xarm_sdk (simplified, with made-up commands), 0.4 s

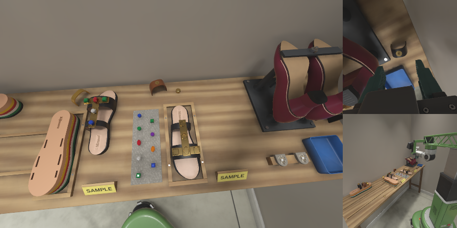R 980 -83 152, 0 0 -100, 48 -88 0, 57. Base. Head 40 66. Camera 488 233 441, 31 26 -91, 64 -77 0
arm.set_servo_cartesian([980.0, -82.6, 152.2, -179.9, 0.2, 28.7])
arm.set_gripper_position(516)
base.move(0.0, 0.0, 0.0)
head.move(40.0, 66.0)

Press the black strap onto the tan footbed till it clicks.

arm.set_servo_cartesian([980.9, -81.0, 95.0, -180.1, 0.0, 28.8])
base.move(0.1, -0.1, 0.0)
